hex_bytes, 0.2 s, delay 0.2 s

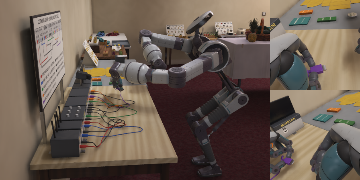R -11 623 2156, -57 69 -45, -62 0 78, 0, tips 30 54 100, 26 60 154, 9 54 93. L -119 663 2089, 29 94 19, 57 -1 -82, 4, tips 24 -42 132, 26 -77 136, 9 -56 77. Base. Camera 702, 0 30 95, 100 0 0

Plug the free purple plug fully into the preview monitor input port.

7B397A6947FE7F37FDFFF80080080080080080080080080080A7BA78E89C821683FFF800800800800800800800800800800800800
